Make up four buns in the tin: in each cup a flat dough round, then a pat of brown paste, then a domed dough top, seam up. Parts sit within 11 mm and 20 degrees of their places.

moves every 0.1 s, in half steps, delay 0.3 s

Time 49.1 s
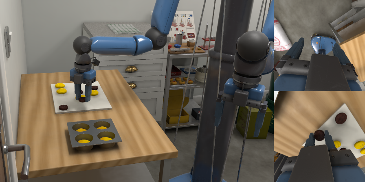C523 R451639550500600500406499534034e524578584 L571604438500600500413500548094e612568502

R513498400
R513500400
R516498399
R516498399
R513498400
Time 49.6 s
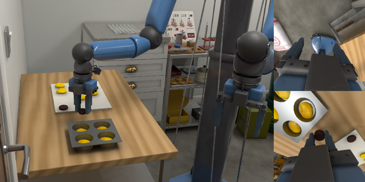C523 R455639522500600500406500535034e518575573 L570604438500600500413500548094e612568502

R513500402
R513502410
R510508437
R506512462
R502510484
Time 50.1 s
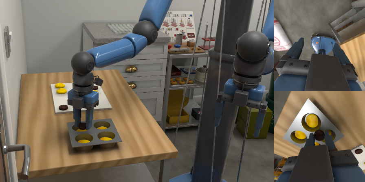C523 R459639494500600500406500534034e511566555 L570604438500600500413500548094e612568502

hold
hold
hold
hold
hold
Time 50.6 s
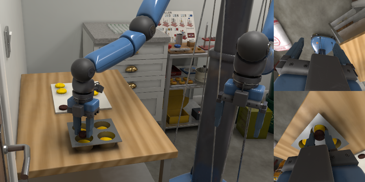C523 R460641486500600500406500535034e508560547 L570604438500600500413500548094e612568502

R500512502
R501522502500500500514
R501516502
hold
hold
hold
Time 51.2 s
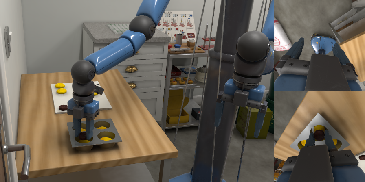C523 R460644487500600500406500535034e507560547 L570604438500600500413500548094e612568502

hold
hold
hold
R499484504
R495468513
R480472544
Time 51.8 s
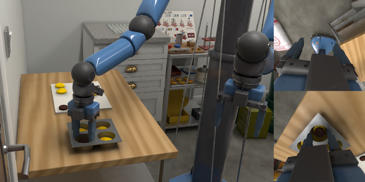C523 R460644487500600500406500534048e507560547 L570604438500600500413500548094e612568502

R466482576
R460492593
R456498598
R456500598
R456500598
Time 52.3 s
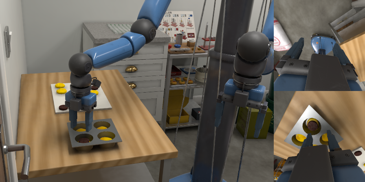C523 R456639496500600500406500534048e509565555 L571604438500600500413500548094e612568502

R456500598
R456502598
R457500596
R457502596
R457508594
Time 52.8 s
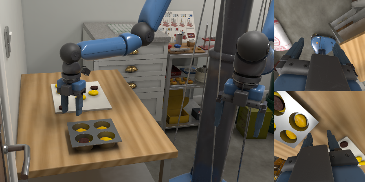C523 R443639523500600499406500534048e509571569 L570604438500600500413500548094e612568502

R462516585
R472522559
R485524533
R495514513
hold
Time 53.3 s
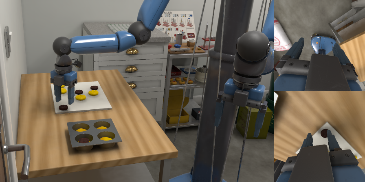C523 R432641549500600499406500534048e506571578 L570604438500600500413500548094e612568502

hold
hold
R502514500
R500528500
R500528498
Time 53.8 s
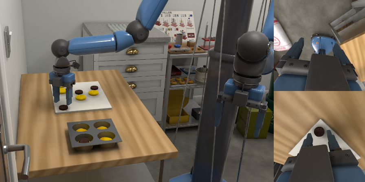C523 R429644554500600500406500534048e504571579 L570604438500600500413500548094e612568502

R500522498500500500486
R500514500
hold
hold
hold
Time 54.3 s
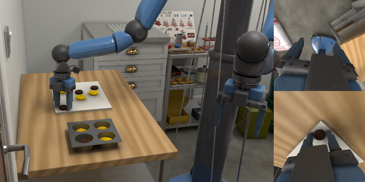C523 R430650553500600500406500534048e503570578 L570604438500600500413500548094e612568502

hold
hold
hold
R500484500
R503466497
R518452480
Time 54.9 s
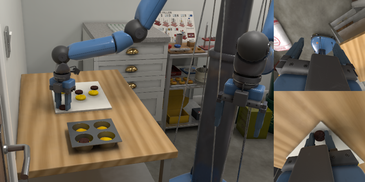C523 R430650554500600500406500534034e503570578 L570604438500600500413500548094e612568502

R533446459
R549462438
R561482425
R566496420
R565500418
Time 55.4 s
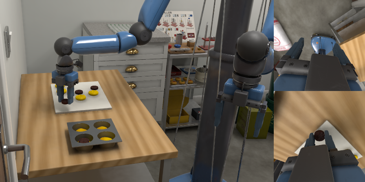C523 R435640547500600500406500535034e507572578 L570604438500600500413500548094e612568502

R563500417
R564500419
R566500420
R564498419
R564498419
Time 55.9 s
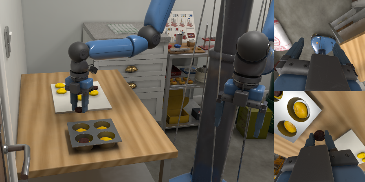C523 R453639525500600500406500535034e516574573 L570604438500600500413500548094e612568502

R564500419
R561502423
R555504430
R540508448
R524512469
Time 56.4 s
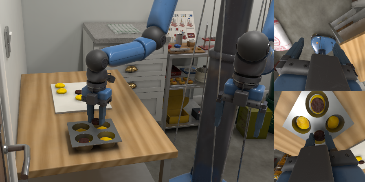C523 R472639500500600500406500535034e521573563 L570604438500600500413500548094e612568502

R512510486
hold
hold
hold
R500512502
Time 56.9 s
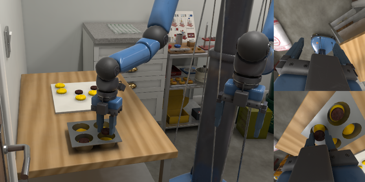C523 R479641492500600500406500535034e521571559 L570604438500600500413500548094e612568502

R500524500500500500514
R500516500
R500504500
hold
hold
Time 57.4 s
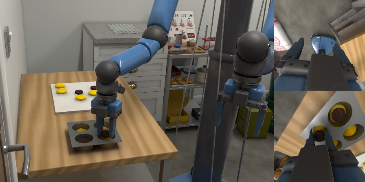C523 R479644492500600500406500535034e521571558 L570604438500600500413500548094e612568502

hold
R499482504
R495468513
R482472545
R471482579
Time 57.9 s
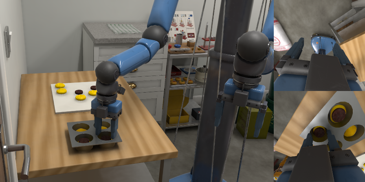C523 R479644492500600500406500534048e521571558 L570604438500600500413500548094e612568502

R464492598
R463498602
R463500604
R461500602
R462500600
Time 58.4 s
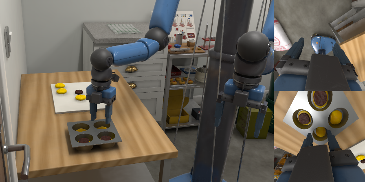C523 R472639510500600500406500534048e524575569 L570604438500600500413500548094e612568502

R463500602
R463500602
R463500602
R461500602
R461500604
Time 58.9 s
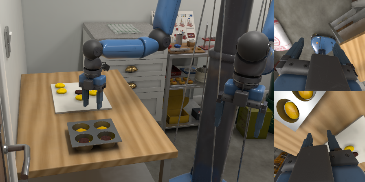C523 R461639539500600499406501534048e528578582 L570604438500600500413500548094e612568502

R461500604
R461500602
R461500602
R461502602
R462508598
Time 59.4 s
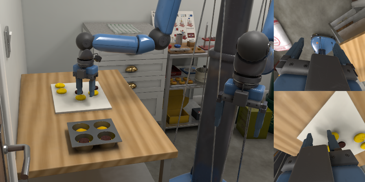C523 R451639567500600499406501534048e528579587 L570604438500600500413500548094e612568502

R464516590
R475522566
R484524537
R492514514
hold
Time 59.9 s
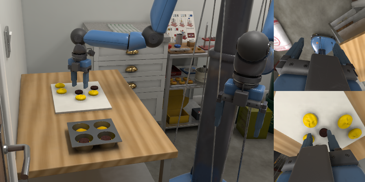C523 R441641593500600499406500534048e521577591 L570604438500600500413500548094e612568502

R502500499
hold
R500500500
hold
hold
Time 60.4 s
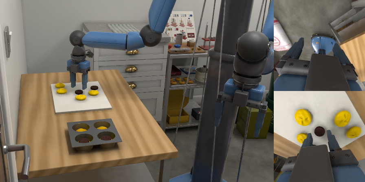C523 R440644596500600500406500534048e519577592 L570604438500600500413500548094e612568502

R498500500
hold
hold
hold
R500514502
R500528502
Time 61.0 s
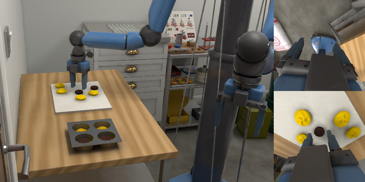C523 R439644596500600500406500534048e519577592 L570604438500600500413500548094e612568502

R500528500
R498520500500500500486
R500512500
R500506500
hold
